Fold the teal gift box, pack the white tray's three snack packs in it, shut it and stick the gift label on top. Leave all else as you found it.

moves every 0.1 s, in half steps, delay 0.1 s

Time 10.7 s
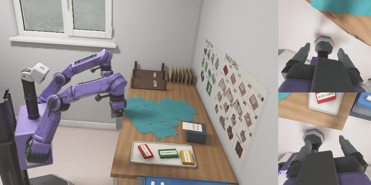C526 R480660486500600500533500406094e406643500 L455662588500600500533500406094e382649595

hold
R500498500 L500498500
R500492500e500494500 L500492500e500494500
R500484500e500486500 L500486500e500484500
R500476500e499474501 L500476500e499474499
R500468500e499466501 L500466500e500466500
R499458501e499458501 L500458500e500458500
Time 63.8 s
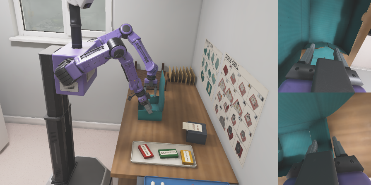C526 R531695578553585496497497400052e477582538 L532693631500599486400501504065e482583676

R504538493e516530485
R502538491500500500493e514528494
R504534490
R502534491499502501491
R504526490496502502500e508520497
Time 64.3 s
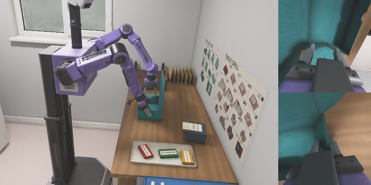C526 R531702576553585498498498400030e479587536 L532693631500599486400501503066e482583676

R502526489493504502490e508524500
R502524486490504502500e507520498
R504524481489506500490e505518510
R503526479489506500490
R502526477489506500490
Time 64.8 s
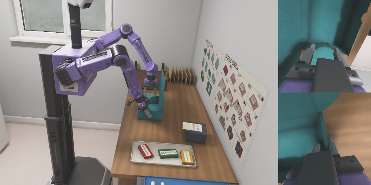C526 R531703576553585498498499400026e480588534 L532693631501599486400501503065e482583676

R503526476
R503526476486506503490
R503526476486506503490
R503526479486506503490
R502526477 L501522501
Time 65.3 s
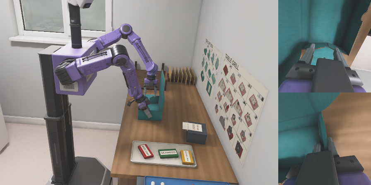C526 R531702576553584498497500400023e480588533 L532693632501599486400501503065e482583676

hold
hold
R503526479 L500522503
R503528479
R504534481
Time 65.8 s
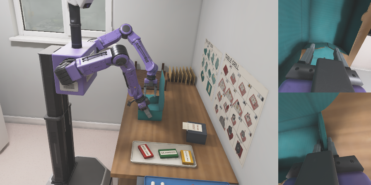C526 R531702576553585498497500400022e480588533 L532693632501599486400501503065e482583676

R504536481
R504532481
R503528479487504502500 L501522501
R503526476
hold
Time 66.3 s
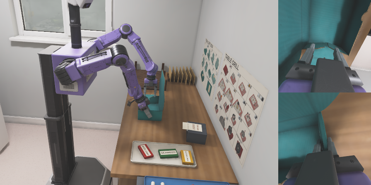C526 R531702575554584498497500400022e480588534 L532693632501599486400501503065e482583676

R503526476486504503490
hold
hold
R505526480489504503490
R504526481489504503491
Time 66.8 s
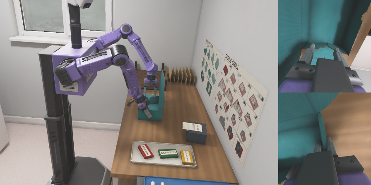C526 R531703575554584497497499400018e480588534 L532693632500599486400501503065e482583676

R504526484489504503492
R504524484489504503492
R504524484489504503492
hold
hold
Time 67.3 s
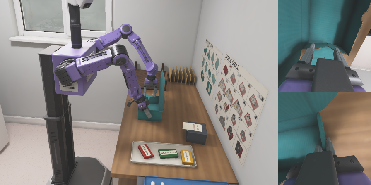C526 R531703574554584496497498400014e480588534 L532693632500599486400501503065e482583676

hold
R505524488496504502500
hold
R504526490496504502508 L501506514500496503497
R504532496 L497476535502486504500
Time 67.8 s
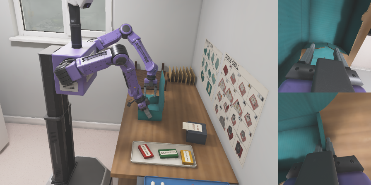C526 R531703574553584495497496400014e480588535 L532693632500599486400501503065e482583676

R504534498496502502508 L495462555504468504500e465468533
R504530498 L498462564504446504497e467462521
R501522499 L500480568506426505500e475466507
R501524499499502499500 L501496569506416505497e484470494
R501528499 L504504572507412507500e488474489
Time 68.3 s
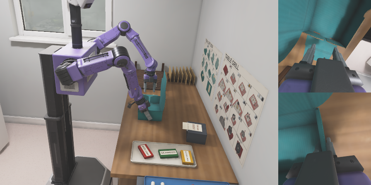C526 R532706574552585493496495400016e481590536 L531687641501599488402498478059e477578681

R501530499 L504508575507412507497
R503530497 L506510576507412507500
L506514576507412507497
L509524579509412505500
L508540589507412507497
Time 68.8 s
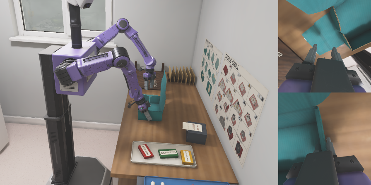C526 R531707574550586494495495400016e481591536 L531689658502600494439497421050e476573677

L511556597507412507500
L514570606506412505497
L512564590507426504500
L509544558506454503497
hold
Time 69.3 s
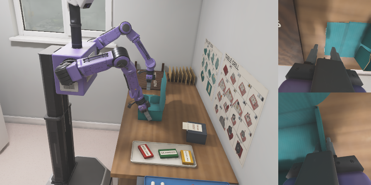C526 R531707574550586494495495400015e481591535 L533700677500600500494500400041e481580676

L506508505500494500497
L504502501500500500500
L504504501500500500497
hold
L504504498500500500497
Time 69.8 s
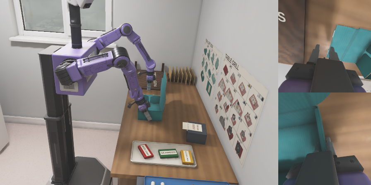C526 R531707574550586494495495400015e481591536 L533701679500600500499500400035e481581676

hold
L504502498500500500497
hold
L506502500500500503497
hold
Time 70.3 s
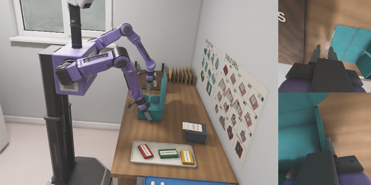C526 R531707574550587494495495400015e481591536 L533701679501600501499501400029e481580676

L506504500499500501497
L504504501500500500500
L504504501500500500497
hold
L506504500500500500497
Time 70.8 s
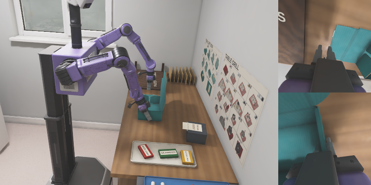C526 R531707574550587494495495400015e481591536 L533701679500600500499500400020e481581676

hold
L504504498500500500497
hold
L503502500500500500497
hold
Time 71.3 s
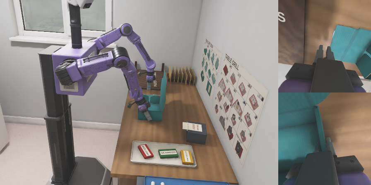C526 R531707574550587494495495400015e481591536 L533701679500600500499500400014e481581676

L504502501501500501497
hold
R504524498497500492490 L510510498500502503494
R504520498 L521534495499504501500
R504516498 L528552493499506501500
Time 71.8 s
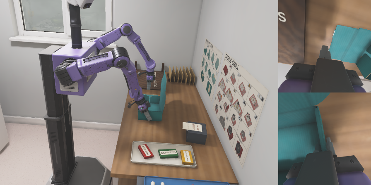C526 R531707574550587494495496400015e481591535 L533701679500600501499501400000e481581676

L522556491499506501500
L514544491
L505530488
L504520487
L502514483
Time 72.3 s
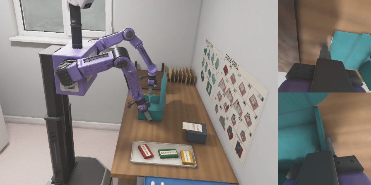C526 R531707574550587495495497400014e481591535 L536709677499600500496500400000e485589675

L502508480
L502502483
L501494487497500500500
L502482489492500500500
L502468486486500501500e477486536
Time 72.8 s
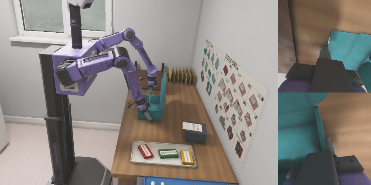C526 R531707574550587495495497400014e481591535 L536710675499600501496501400000e486589673

L502456477482500502500
L503450470480500501500
L501448460479500502500
L501450455480502501500
L501460449483500501500
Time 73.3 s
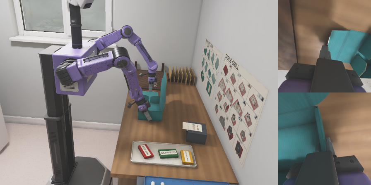C526 R531707574550587495495497400014e481591535 L536702672499600491496491400000e481585680

L501474460
L502494491493500502500
L504514525
L505544554501500501500
L504566561506500500500
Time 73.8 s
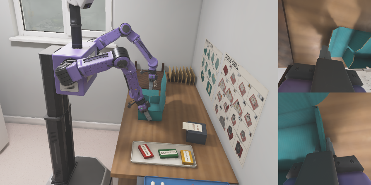C526 R531707574550587495495497400014e481591535 L536696667499599484496484401000e479582682

L503574547510500498500
R504516496 L502564518503500500500
L501542484480500501500
L501514457456500503500
L501484443441500502500
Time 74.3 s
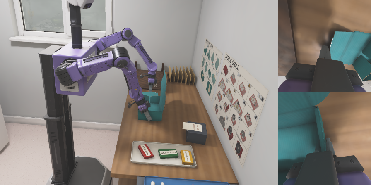C526 R531707574550587495495497400014e481591535 L536709673498598482496482402000e481594687

L500458432441500502500
L500436421453500500500
L501422416
L502412418497500500500
L501412414518500501500
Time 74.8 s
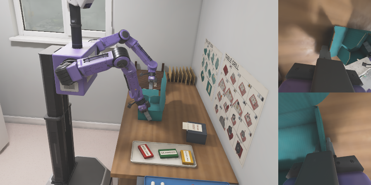C526 R531707574550587495495497400014e481591535 L536700662497588453497453412000e475596695

L499422401541500500500e517382402
L499434392559500498510
L500454394572500493509
L499474404574498484525
L498492422568496470500
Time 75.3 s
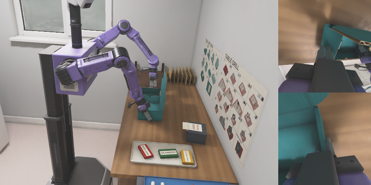C526 R531707574550587495495497400014e481591535 L535684643499598478496478403008e478574674

L496500442554494462500e470450287
L497504468534496469500e474474375
Le487492467
Le504502534
Le512508563
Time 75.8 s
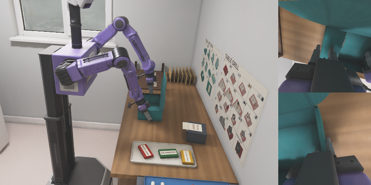C526 R531707574550586495495497400014e481591535 L534683631519597513499514401030e475564641

Le514514576
L503508500500500492525e507508545
L503518497502500472500e488490454
L498524496501500460500e473484385
L495518493502500469500e478486406
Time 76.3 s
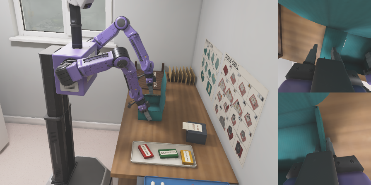C526 R531707574550587495495497400014e481591535 L535684631527595514500514401055e475563641

L496512496e493498475
Le510504542
Le520510576
Le522516591
L503504503500502500518e521524598
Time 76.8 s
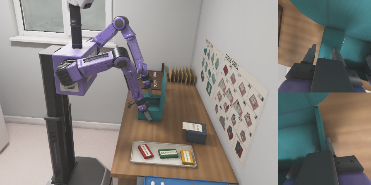C526 R531707574550587495495497400014e481591535 L534686630537592514502514401055e476564645

L504512504497502489500e517526581
L503524506492504476504e515526560
L503538503486506471500e520536552
L503548494483508474492e528550556
L502550491482510484500e526556557
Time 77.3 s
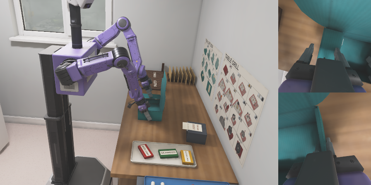C526 R531707574550587495495497400014e481591535 L534688631546588511502511401070e479568657

L503546494486508492490e522550550
L503542500490506499500
L502538504494504500491
L502538507
L502542507499502501492
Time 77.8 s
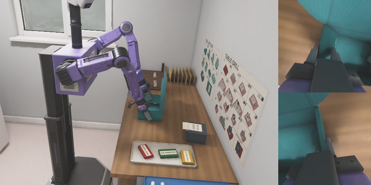C526 R531707574550587495495497400014e481591535 L534696630553585500497502400044e483577666

L503538508
L503536508501500501490
L503530511503498500500
L503530508507496501490
L503528511507494501500
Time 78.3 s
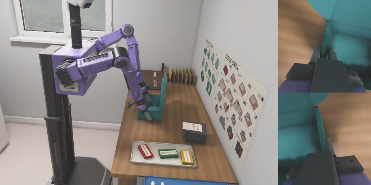C526 R531707574550587495495497400014e481591535 L534702632553585499496501400029e485583669

L502526510509494502490
L503522511507494501490
L503518508506496500491
L503518508506496500492
L503516508506496500493
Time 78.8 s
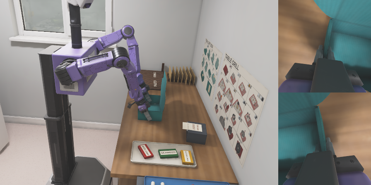C526 R531707574550587496496497400014e481591535 L534704634553585502498504400015e486584669

L503516508506496500493
L505516507504496501493
hold
hold
hold
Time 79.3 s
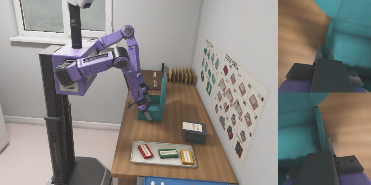C526 R531707574550587496496497400014e481591535 L534704634552585502497504400014e486584669

hold
hold
L503520506506496500508
L503526503
L503530503506496500508
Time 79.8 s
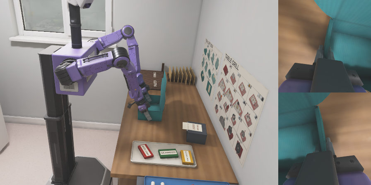C526 R531707574550586496496497400013e481591535 L534704634552585503498504400015e486584668

L503532503503496500508
L504532501
L504530501501498499508
L504532501
L504532501
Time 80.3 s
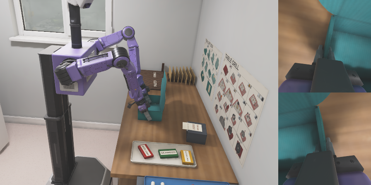C526 R531707574550586496496497400013e481591535 L534706635551586504499505400016e487586667

hold
hold
hold
L506526503503500494500
R506516497491500495515 L506526503503500494512
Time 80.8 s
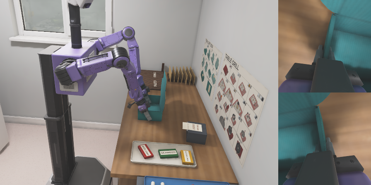C526 R531707574550586496496497400013e481591535 L534707634550586504499505400017e487586666

R506518497
R506522497493502493513 L507522501503500494505
R506516500 L507514501
R506506500 L507502501
R500470500 L503466503e485472505
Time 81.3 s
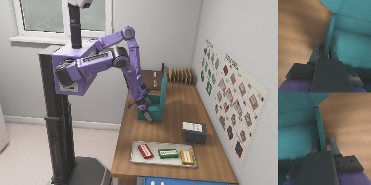C526 R531707573550586494495495400034e481591536 L533707634550587504499505400034e488586666

R492420500497500494504e475436488 L494418503e462430503
R483376495499500499500e462404468 L483376509501498499500e435388497
R470356486500500506518e453394445 L471358517500500506492e413364479
R467382477502502515500 L467384524501500517500e414376448
R474422476502502524500 L475422524500500524500e431404428
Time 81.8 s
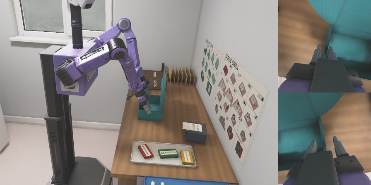C526 R528689572550587493495495400056e476578531 L531689636549587504499506400026e479571666

R482456478504502528500 L487454523498500528500e452440442
R488472481503500530500 L495468520497500527500e470472500
R485474481503500530500 L494472519497500527500e480500563
R481474482504500531519 L485474519497500530494e484520603
R470464470506502544500 L476464532496502543500e481540630
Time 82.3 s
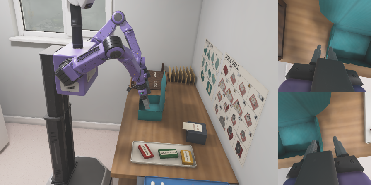C526 R524679567532595495496496400056e472572518 L528679641532595504498505400026e468558661

R461450453510502560500 L465452547495502561500e481552630
R464454453509502558500 L466454542494504560500e486546598
R476470470507500539500 L477468525
hold
hold
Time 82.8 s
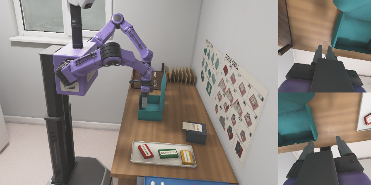C526 R518672561501600500495500400075e471577503 L522671648501600500495500400020e465566683

hold
hold
L500502500
hold
R500500497 L497502500
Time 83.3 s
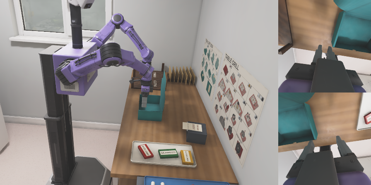C526 R518671561500600500495500400075e472577503 L522671648499600500495500400020e465566683

L494500500
hold
hold
R500502500 L499500499499500501500
hold
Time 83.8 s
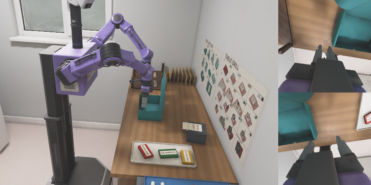C526 R518671560500600500495500400075e472577503 L521671648499600500495500400020e465566684

hold
hold
L500500500 B500500506
B500500517
B500500533
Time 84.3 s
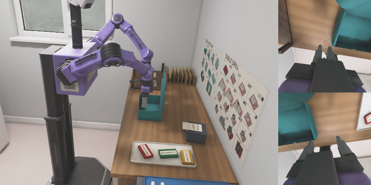C526 R518672561500600500496500400075e472577503 L521671649499600500496500400020e464567684

L499500504 B500500548
R500498506 B500500560
L497500506 B500500568
B500500574
R499500501 B500500577
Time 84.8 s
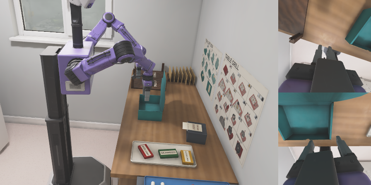C526 R521671588500600500518500402075e489577522 L504671674499600500518500402020e441566696

B500500577
B500500573
B500500566
B500500556
B500500544
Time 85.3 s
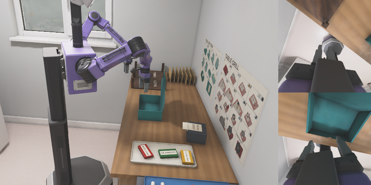C526 R517672619500600499542500409075e503577546 L479671698499600499542500409020e412567703

R501500496 B500500529
L503500497 B500500514
R503500494 L504500496
hold
hold
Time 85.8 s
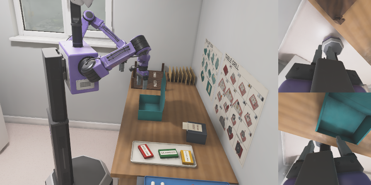C526 R515672625500600500547500412075e505577552 L474671701499600499547500412020e406567703

R500500500 L500500500
hold
hold
hold
hold
R502508448500518500500
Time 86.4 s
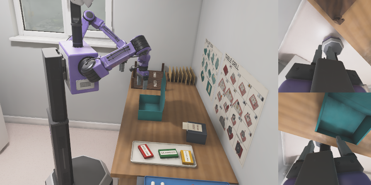C526 R515672624500600500547500412075e505577551 L474671701499600499547500412020e407567703

R506514396500538500497e494476421
R507520354500552500500e488472386
R506522337500558500500e482476378
R506524334500560500500e474482375
R505524336499560501500e468486375
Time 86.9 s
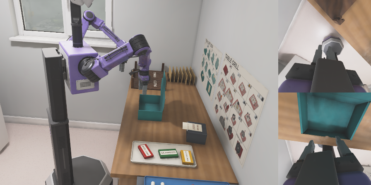C526 R517674605500600500525500403072e503573536 L474671701499600499547500412020e407567703

R505524338499560501500e460494376
R505524338499560501497e451500376
R506524337497560500500e443506379
R505524336497560500500
R505526336497560500500
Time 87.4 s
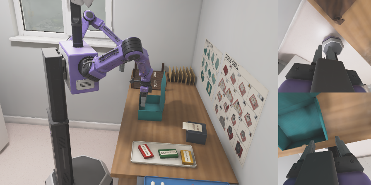C526 R518679572500600501483501401069e495572510 L474671701499600499547500412020e407567703

R503526337499558501500e425480436
R505526338499558501500e435442494
R506524337497560500500e449422540
R509522334496560499497e467430554
R512520334496560499500e479456538
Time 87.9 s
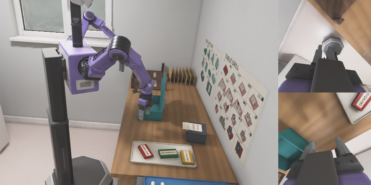C526 R518685539499600502445501417069e481566499 L474671701499600499547500412020e407566703

R510520333499560499500e488480516
R512520331499560499500e494498497
R509522331499560499500e499512483
R508522344497556500500e503520476
R503516388497540500500e505518480
